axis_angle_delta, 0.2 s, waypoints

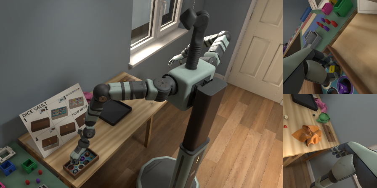R 438 -406 213, 0 2 -100, 73 68 2, 81, tips 13 -10 103, 18 89 104, 3 90 105, -11 90 102. L 265 636 31, 0 1 -100, 16 -99 -1, 12, tips 13 -26 105, 20 -50 106, 5 -52 105, -8 -36 48. Base. Camera -529 970 1194, 55 -57 -62, -67 -73 8

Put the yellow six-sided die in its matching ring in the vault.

right position: 0.0 0.0 0.0; rotation: 1.00 0.06 0.03 0.1
left position: 0.0 0.0 -0.3; gripper: 0.0; thumb: 0.1 -0.9 -0.3; index: -0.1 0.6 -0.2; middle: 0.0 0.3 -0.1; ring: 0.0 0.0 0.0
base: 0.0 0.0 0.0
